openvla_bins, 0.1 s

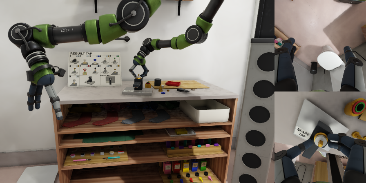R 9 -99 1364, -5 97 23, 89 -6 46, 35, tips 0 -26 129, 12 25 130, -12 26 131. L -295 60 629, -1 97 24, 81 15 -56, 126, tips 0 75 145, 12 -74 147, -12 -74 147. Base. Camera 344, 1 -97 -24

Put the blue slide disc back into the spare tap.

129 118 125 128 128 128 71 128 128 128 128 128 128 128 128 128 128 128 128 128 128 128 255 128 128 128 128 128 128 128 128 128 128 128 128
